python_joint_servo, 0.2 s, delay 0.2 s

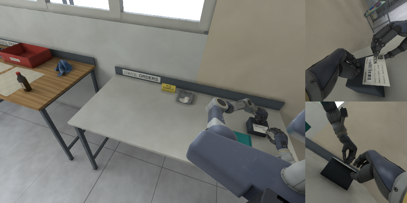R joints 2 30 -18 53 135 -32 -125, 681 8 82, 70 56 -44, 34 28 90, 23, tips 15 28 124, 21 66 126, 4 66 125, -13 66 121, -27 69 110. L joints 18 83 -108 35 -27 32 119, 741 82 93, 21 -28 -94, -69 64 -34, 3, tips 15 -38 124, 21 -56 126, 4 -56 125, -13 -56 122, -27 -59 109. Torso joints 544. Base. Camera -363 179 923, 57 48 -66, 67 -74 4
right.servo_j([0.035, 0.527, -0.318, 0.923, 2.349, -0.567, -2.180])
right.gripper.move(0.023)
right.move_thumb(0.015, 0.028, 0.124)
right.move_index(0.021, 0.066, 0.126)
right.move_middle(0.004, 0.066, 0.125)
right.move_ring(-0.013, 0.066, 0.121)
right.move_little(-0.027, 0.069, 0.110)
left.servo_j([0.317, 1.450, -1.884, 0.609, -0.470, 0.555, 2.077])
left.gripper.move(0.003)
left.move_thumb(0.015, -0.038, 0.124)
left.move_index(0.021, -0.056, 0.126)
left.move_middle(0.004, -0.056, 0.125)
left.move_ring(-0.013, -0.056, 0.122)
left.move_little(-0.027, -0.059, 0.109)
torso.move(0.544)
base.move(0.000, 0.000, 0.000)

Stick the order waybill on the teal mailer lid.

right.servo_j([0.034, 0.530, -0.317, 0.918, 2.350, -0.568, -2.181])
right.gripper.move(0.010)
right.move_thumb(0.015, 0.034, 0.124)
right.move_index(0.021, 0.056, 0.126)
right.move_middle(0.004, 0.060, 0.125)
right.move_ring(-0.013, 0.058, 0.121)
right.move_little(-0.027, 0.060, 0.109)
left.servo_j([0.310, 1.434, -1.879, 0.594, -0.471, 0.558, 2.061])
left.gripper.move(0.012)
left.move_thumb(0.013, -0.030, 0.127)
left.move_index(0.021, -0.055, 0.126)
left.move_middle(0.004, -0.056, 0.124)
left.move_ring(-0.013, -0.057, 0.122)
